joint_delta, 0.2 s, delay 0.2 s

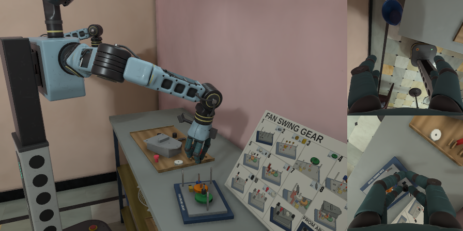R joints 45 99 -69 84 110 -75 -42, 315 -569 122, -7 20 -98, 92 39 1, 0, tips 19 -5 131, 19 9 130, -19 14 131, -19 -13 131. L joints 114 89 -96 129 -78 103 -48, 342 334 298, 0 0 -100, 0 -100 0, 112, tips 19 66 131, 19 -66 131, -19 -66 131, -19 66 131. Torso joints 742. Base. Camera -240 -1246 555, 54 78 -31, 82 -57 -1

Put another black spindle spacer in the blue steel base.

R473480450364544519327500t500502499i500497498m500494498r500506498 L500499500499499500500500 B500500500
